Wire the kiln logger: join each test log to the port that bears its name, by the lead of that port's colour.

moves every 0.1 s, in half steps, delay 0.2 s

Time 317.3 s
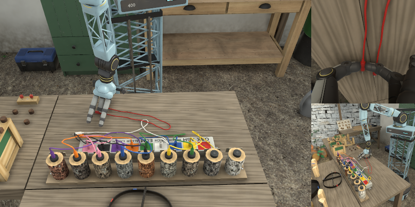C543 R435732497484599495476491403008t500483657i530625657m500514660r470624657e450549485

Rt500515490i500493506m500472481r500493506
Rt500514491i500492506m500476484r500492506
Rt500516491i500492506m500474483r500492506
Ri500492506r500492506
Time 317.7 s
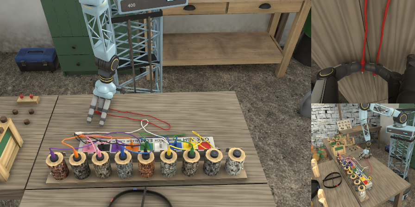C543 R435732497484599495476491403005t500484657i530620661m500512659r470621660e450549485

Rt500516490i500492505m500473482r500492505
Ri500492505m500472481r500492505
Rt500517489i500492505m500472480r500492505
Ri500492505m500471479r500492504
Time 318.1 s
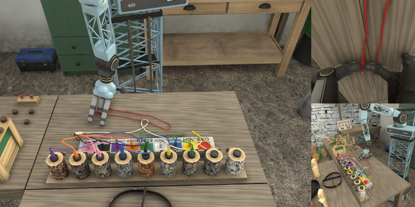C543 R435732497484599495476491403004t500484657i530611668m500512660r470611667e450549485

Rt500518488i500492505r500492504
R500494500m500470478r500493504
R501478502
R506452498502494501500t500519488m500470477r500496502
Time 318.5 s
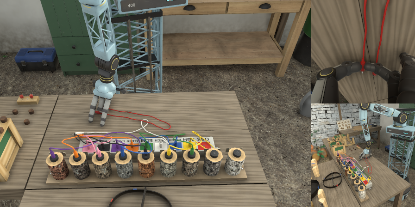C543 R435732496484599494476490403004t500484657i530607670m500512660r470601673e449549485

R518420491501486504500
R533408484500476508500i500498501r500498501e584412530
R542422479500464513500e605430524
R545440476500458515500
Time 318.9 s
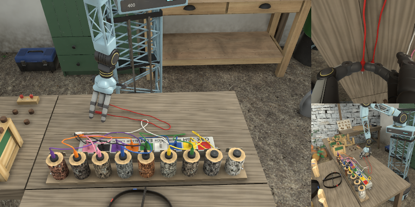C543 R436722496484598493481490402004t500485657i530601674m500512660r470596676e455539489

R546454478501456516500
R544464479501456516500i500498501r500499500
R539472482501456518500
R536474481501458518500
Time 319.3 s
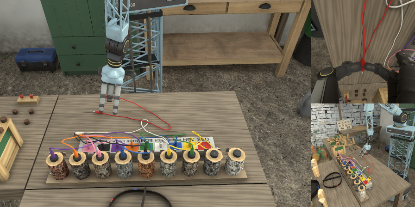C543 R445708491477596487511489401004t500485657i530600675m500512660r470595676e478526494

R539478483503460518500
R537482483504462520500
R535484484504462520500
R537486483504462520500
